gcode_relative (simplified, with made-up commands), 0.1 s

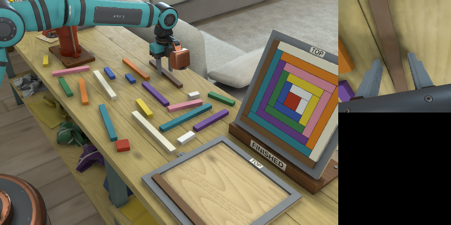R 887 40 23, 0 -1 -100, 100 5 0, 42. Base. Camera 329 -1047 719, 37 71 -60, 88 -47 -1

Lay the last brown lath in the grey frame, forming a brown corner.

G91 G1 X-0.4 Y-0.1 Z-0.2 A0.0 B0.0 C0.0 S1.5
